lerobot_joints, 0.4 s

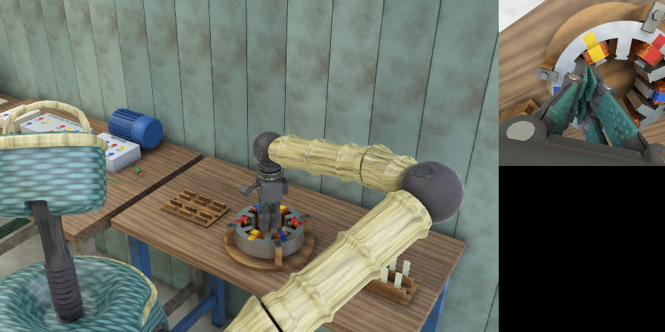R joints 129 46 54 111 -67 -76 -59, 685 -213 118, 0 0 -100, 92 40 0, 2. Torso joints 500. Camera -533 -434 1007, 85 19 -50, 21 -98 -1
{"j1.pos": 128.9, "j2.pos": 45.6, "j3.pos": 54.2, "j4.pos": 111.0, "j5.pos": -67.2, "j6.pos": -76.2, "j7.pos": -59.2, "grip.pos": 1, "t1.pos": 499.7}

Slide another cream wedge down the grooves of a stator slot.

{"j1.pos": 127.9, "j2.pos": 45.7, "j3.pos": 53.8, "j4.pos": 111.4, "j5.pos": -68.3, "j6.pos": -75.0, "j7.pos": -58.9, "grip.pos": 0, "t1.pos": 500.3}
